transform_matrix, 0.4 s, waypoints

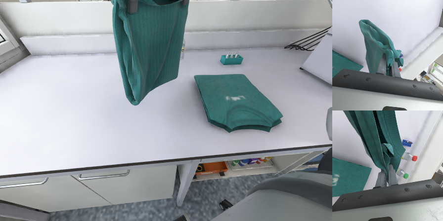R 570 -293 357, 51 12 -85, 78 34 52, 7. L 491 -112 359, 52 11 -85, 78 34 52, 9. Base. Head -24 45. Camera 115 -33 393, 65 -29 -70, -41 -91 0
right matrix: -0.352 0.782 0.514 0.570 0.932 0.341 0.120 -0.293 -0.082 0.521 -0.850 0.357; gripper: 0.007
left matrix: -0.345 0.783 0.517 0.491 0.935 0.338 0.113 -0.112 -0.086 0.522 -0.848 0.359; gripper: 0.009
base: 0.000 0.000 0.000
head: -0.419 0.780

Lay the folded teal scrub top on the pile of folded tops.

right matrix: -0.350 0.783 0.514 0.570 0.933 0.340 0.119 -0.294 -0.081 0.521 -0.850 0.358
left matrix: -0.342 0.784 0.518 0.491 0.936 0.335 0.112 -0.112 -0.086 0.523 -0.848 0.359; gripper: 0.005
base: 0.000 0.000 -0.251
